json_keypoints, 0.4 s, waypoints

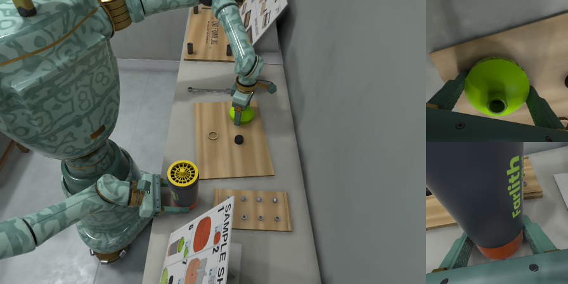R 521 -28 21, 70 61 -37, 65 -76 -1, 69. L 496 354 23, 0 0 -100, 16 -99 0, 87. Base. Camera 791 -320 781, -32 53 -79, 84 55 2
{"right": {"points": [436.7, -101.5, 65.5, 491.5, 5.2, 20.9, 549.7, -62.1, 20.2]}, "left": {"points": [495.5, 354.4, 143.0, 504.1, 301.7, 23.1, 487.4, 406.9, 23.0]}, "base": [0.0, 0.0, 0.000]}

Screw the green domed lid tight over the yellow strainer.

{"right": {"points": [437.4, -102.3, 64.5, 494.1, 1.3, 19.0, 546.9, -59.0, 18.3]}, "left": {"points": [497.2, 327.3, 188.5, 505.2, 279.3, 68.6, 490.0, 375.0, 68.4]}, "base": [-0.2, 0.3, 0.000]}
